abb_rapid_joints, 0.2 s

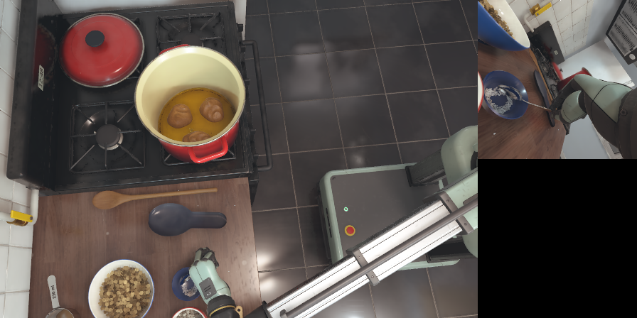R joints -24 83 194 194 -64 -96 73, 805 135 66, -16 -56 -81, 57 -72 39, 0, tips 14 40 124, 25 50 125, 6 53 125, -11 43 56. Torso joints 700. Camera 739 177 1059, -4 -29 -96, -100 10 1
MoveAbsJ [-24.3,82.6,193.9,193.9,-64.3,-96.3,72.6], vmax, fine, tool0;
g_MoveTo 0.0;
Set_thumb [14.4,40.0,124.1];
Set_index [24.6,49.6,125.1];
Set_middle [6.0,52.9,125.0];
Set_ring [-10.7,42.8,55.5];
Set_torso [700.3];

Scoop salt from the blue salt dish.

MoveAbsJ [-22.9,84.1,197.4,197.4,-56.4,-97.4,72.2], vmax, fine, tool0;
Set_thumb [18.1,58.9,116.9];
Set_index [20.8,39.4,120.4];
Set_middle [5.4,44.4,120.6];
Set_ring [-10.2,42.4,55.7];
